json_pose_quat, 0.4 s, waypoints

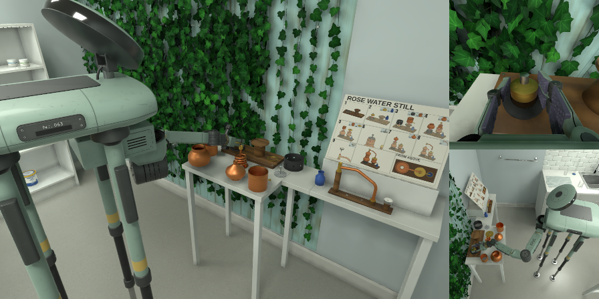R 869 330 56, 85 30 -43, 34 -94 1, 50. Base. Camera -50 -824 724, 52 73 -44, 81 -59 -2
{"arm": {"position": [0.869, 0.330, 0.056], "rotation": [0.086, -0.831, -0.148, -0.529], "gripper": 0.050}, "base": [0.000, 0.000, 0.000]}

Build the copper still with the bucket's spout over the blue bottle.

{"arm": {"position": [0.869, 0.330, 0.051], "rotation": [0.086, -0.831, -0.149, -0.529], "gripper": 0.042}}
